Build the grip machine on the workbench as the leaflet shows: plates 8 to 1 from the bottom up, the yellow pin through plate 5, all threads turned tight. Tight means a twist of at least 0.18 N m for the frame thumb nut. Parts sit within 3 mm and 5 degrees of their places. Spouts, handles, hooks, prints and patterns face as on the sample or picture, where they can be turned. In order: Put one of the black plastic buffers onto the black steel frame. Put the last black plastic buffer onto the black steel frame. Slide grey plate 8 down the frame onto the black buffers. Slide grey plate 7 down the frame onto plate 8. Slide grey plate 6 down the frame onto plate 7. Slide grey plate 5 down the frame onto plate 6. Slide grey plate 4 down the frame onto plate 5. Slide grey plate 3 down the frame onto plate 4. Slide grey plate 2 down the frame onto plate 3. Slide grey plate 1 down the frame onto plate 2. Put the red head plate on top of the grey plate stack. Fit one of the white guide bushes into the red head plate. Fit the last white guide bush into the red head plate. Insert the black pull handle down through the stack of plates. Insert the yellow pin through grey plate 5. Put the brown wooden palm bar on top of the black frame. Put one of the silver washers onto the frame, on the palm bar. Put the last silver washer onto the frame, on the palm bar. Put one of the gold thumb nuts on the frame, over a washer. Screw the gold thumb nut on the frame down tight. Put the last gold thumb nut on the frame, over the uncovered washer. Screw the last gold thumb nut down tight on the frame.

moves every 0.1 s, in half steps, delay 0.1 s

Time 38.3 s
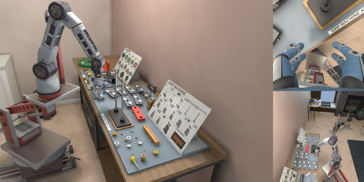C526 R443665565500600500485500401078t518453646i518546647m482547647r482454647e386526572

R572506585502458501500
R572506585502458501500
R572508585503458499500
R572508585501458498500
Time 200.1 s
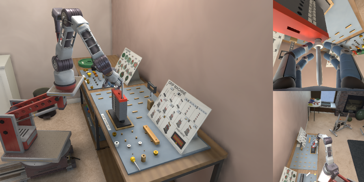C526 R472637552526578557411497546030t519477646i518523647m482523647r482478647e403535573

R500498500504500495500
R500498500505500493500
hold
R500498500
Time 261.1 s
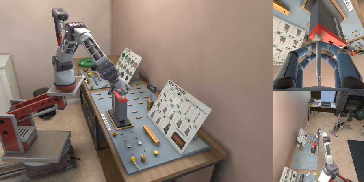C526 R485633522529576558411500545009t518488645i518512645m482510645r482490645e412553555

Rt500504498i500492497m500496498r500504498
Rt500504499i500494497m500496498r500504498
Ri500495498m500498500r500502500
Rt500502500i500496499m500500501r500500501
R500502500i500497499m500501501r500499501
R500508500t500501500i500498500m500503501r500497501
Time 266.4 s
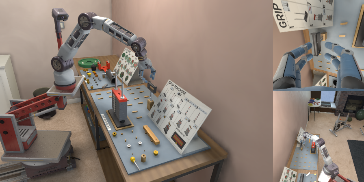C526 R527628562531594513412533468034t518475646i518525646m482525646r482475647e424542590

R509510510
hold
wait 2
R506516502
R511532504
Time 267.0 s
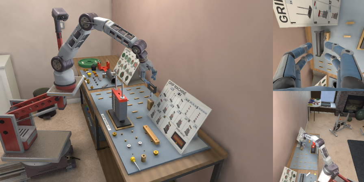C526 R530631566534593515415537464034t518475646i518525646m482525646r482475647e426543591

R517546506
R517546506
R515540506
R509528504
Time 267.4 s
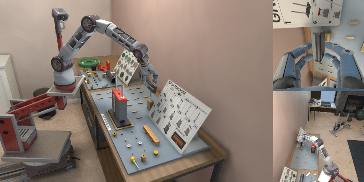C526 R532638567534593515415537464034t518475646i518525646m482525646r482475647e430546590

R506514502
hold
hold
Rt500501500i500499500m500499500r500502500
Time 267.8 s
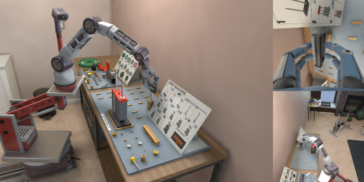C526 R534643568534593515415537464034t518475646i518525646m482525646r482475647e432548590

Rt500505500i500495500m500496500r500505500
hold
Rt500505500i500495500m500496500r500505500
Rt500505500i500495500m500496500r500505500
Rt500505500i500495500m500496500r500505500
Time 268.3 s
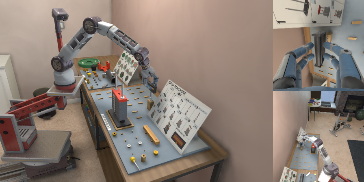C526 R534643568534593515415538464025t518480646i518521646m482521646r482480647e432548590

Rt500505500i500495500m500496500r500505500
Rt500505500i500495500m500496500r500505500
Rt500499500i500500499m500496500r500502500
Rt500505498i500492497m500493498r500507497
Rt500515493i500477490m500479491r500521490
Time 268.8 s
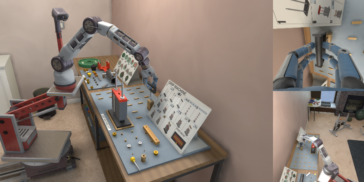C526 R534643568534593515415538464018t518484647i518517647m482517647r482484647e432548590

Rt500525487i500466481m500468482r500534480
Rt500526485i500463478m500465479r500536478
Rt500526486i500464479
Rt500525487r500535479
R500498500501500498500
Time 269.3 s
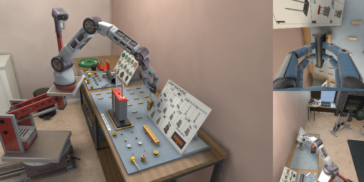C526 R534644568534593515415537464013t518487646i518515646m482515645r482487646e432548590

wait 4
R498496499
hold
hold
R500496500
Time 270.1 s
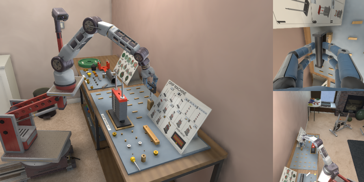C526 R534643568535592515415538464013t518487646i518515646m482515645r482487646e432548590

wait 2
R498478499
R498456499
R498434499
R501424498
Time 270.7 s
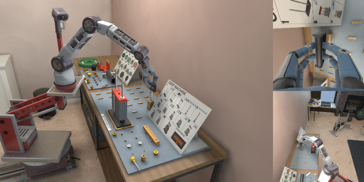C526 R534640568535593515415538464013t518487646i518515646m482516646r482487646e430547590

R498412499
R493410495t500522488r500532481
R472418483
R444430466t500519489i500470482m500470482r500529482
